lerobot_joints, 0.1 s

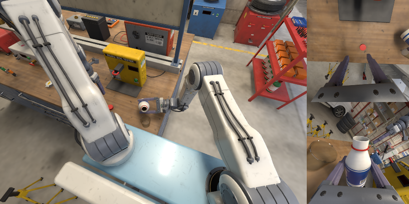R joints -29 77 96 98 79 -41, 553 234 91, -32 93 -17, 59 34 73, 64. L joints 51 31 118 0 30 136, 518 480 164, 0 0 -100, 13 -99 0, 56. Torso joints 839. Camera 226 26 707, 52 20 -83, 36 -93 0
{"right_j1.pos": -28.7, "right_j2.pos": 76.9, "right_j3.pos": 95.7, "right_j4.pos": 98.2, "right_j5.pos": 78.8, "right_j6.pos": -40.7, "right_grip.pos": 80, "left_j1.pos": 51.2, "left_j2.pos": 31.3, "left_j3.pos": 118.4, "left_j4.pos": 0.3, "left_j5.pos": 30.4, "left_j6.pos": 136.2, "left_grip.pos": 70, "t1.pos": 838.5}

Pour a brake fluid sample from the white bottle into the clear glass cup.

{"right_j1.pos": -28.6, "right_j2.pos": 79.4, "right_j3.pos": 94.5, "right_j4.pos": 100.4, "right_j5.pos": 80.9, "right_j6.pos": -53.3, "right_grip.pos": 73, "left_j1.pos": 51.2, "left_j2.pos": 31.3, "left_j3.pos": 118.4, "left_j4.pos": 0.3, "left_j5.pos": 30.3, "left_j6.pos": 136.2, "left_grip.pos": 70, "t1.pos": 838.6}
